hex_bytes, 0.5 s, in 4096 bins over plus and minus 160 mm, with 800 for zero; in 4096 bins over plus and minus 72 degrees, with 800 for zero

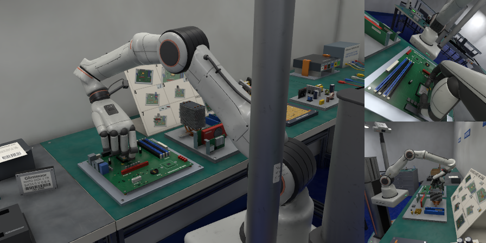R -205 524 998, 1 100 -1, 59 -2 -80, 11, tips 24 43 155, 25 89 157, 9 62 95, -14 59 83, -31 58 76. Base. Camera 534, -1 38 93, 100 4 0

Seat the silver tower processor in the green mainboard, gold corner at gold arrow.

8057FD7FC800800800E457FE7AD8167FD851812800800800800800800800800800800800800
